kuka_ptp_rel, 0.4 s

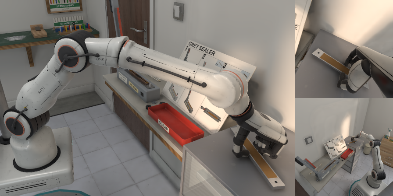R joints 33 36 68 8 50 -48, 741 -355 62, 1 1 -100, 99 -17 1, 15, tips 24 42 154, 24 92 156, 9 65 89, -14 61 80, -31 59 72. Torso joints 349. Base. Camera 255 -848 592, 25 85 -47, 96 -28 0

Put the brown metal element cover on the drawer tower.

PTP_REL {A1 -0.05, A2 0.18, A3 0.80, A4 0.66, A5 -1.09, A6 -0.14}
GRIP(0.0)
